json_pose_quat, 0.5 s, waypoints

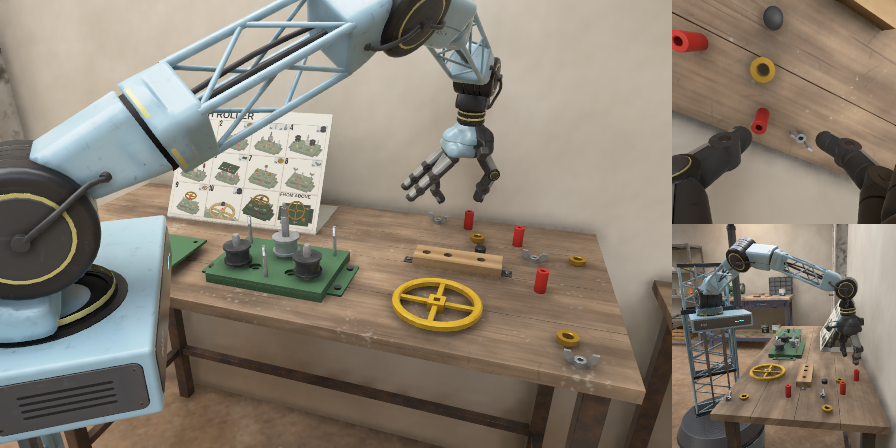R 821 446 98, 1 9 -100, -98 20 1, 68, tips 0 -46 176, 30 125 157, 0 45 178, -30 125 157. Base. Camera 244 -537 510, 24 88 -40, 96 -27 -1
{"arm": {"position": [0.821, 0.446, 0.098], "rotation": [0.033, -0.631, 0.774, 0.034], "gripper": 0.068, "thumb": [0.000, -0.046, 0.176], "index": [0.030, 0.125, 0.157], "middle": [0.000, 0.045, 0.178], "ring": [-0.030, 0.125, 0.157]}, "base": [0.000, 0.000, 0.000]}

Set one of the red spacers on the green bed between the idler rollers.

{"arm": {"position": [0.859, 0.451, 0.077], "rotation": [0.039, -0.633, 0.773, 0.029], "gripper": 0.069, "index": [0.030, 0.124, 0.157], "middle": [0.000, 0.045, 0.177], "ring": [-0.030, 0.124, 0.157]}}
